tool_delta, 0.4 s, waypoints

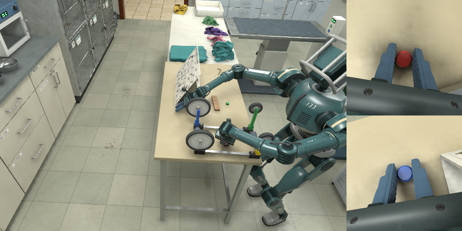R 66 1043 1267, -71 71 2, 4 1 100, 22. L 350 1045 964, 22 91 36, 85 0 -52, 24. Base. Camera 1882, 2 66 75, 100 -4 0

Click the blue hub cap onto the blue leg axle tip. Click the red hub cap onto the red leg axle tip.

R503500497500500500478 L503500494500500500476 B500500500
